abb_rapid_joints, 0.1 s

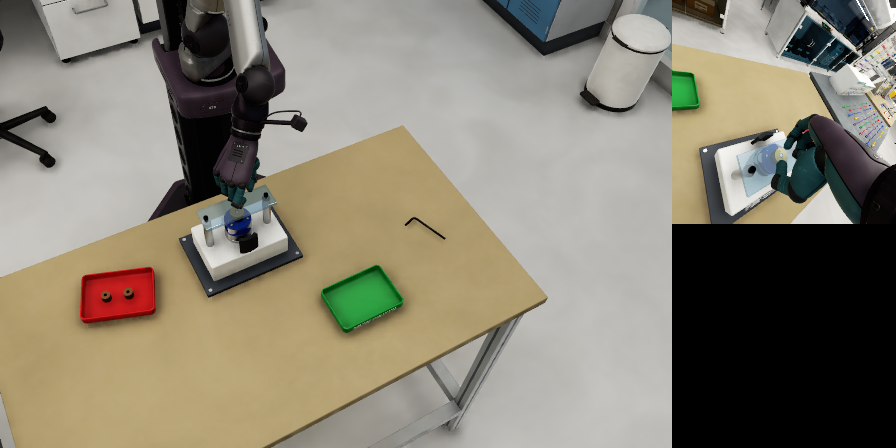R joints -33 15 -38 114 -29 29 64, 508 -73 173, -1 1 -100, 72 -70 -2, 9, tips 18 30 106, 18 64 108, 7 43 74, -10 40 66, -21 39 59. Torso joints 672. Base. Camera 1347 -325 1255, -52 29 -80, 43 90 5
MoveAbsJ [-32.5,15.3,-38.4,113.8,-28.7,29.2,63.8], vmax, fine, tool0;
g_MoveTo 8.7;
Set_thumb [17.8,29.8,106.0];
Set_index [17.8,64.0,107.6];
Set_middle [6.6,43.1,73.9];
Set_ring [-9.9,40.4,65.9];
Set_little [-21.4,38.6,59.3];
Set_torso [671.6];
Set_base [0.0,0.0,0.0];

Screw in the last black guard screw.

MoveAbsJ [-12.7,11.3,-23.6,116.2,-13.5,18.6,27.1], vmax, fine, tool0;
g_MoveTo 8.8;
Set_index [18.6,64.0,107.7];
Set_middle [6.6,43.3,73.6];
Set_little [-20.7,38.8,58.7];
Set_base [0.0,0.1,0.0];
